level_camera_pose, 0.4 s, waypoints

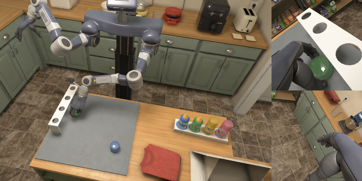R -625 708 1074, 0 100 0, -90 0 -43, 96, tips 15 -12 123, 21 106 124, 4 106 125, -13 107 122, -28 104 102. L -336 1067 787, -19 98 7, 34 0 94, 64, tips 15 -7 124, 24 -86 126, 7 -86 125, -10 -40 66, -22 -39 59. Base. Camera 1113, 5 73 68, 100 -7 0
R344677519500600500410500457096t500500500i500500500m500500500r500500500l500500500 L416767447481598507534500594064t500500500i500500500m500500500r500500500l500500500 B500500500

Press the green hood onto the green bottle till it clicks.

L416769447480598507534500594050t500493500i500508500m500508500
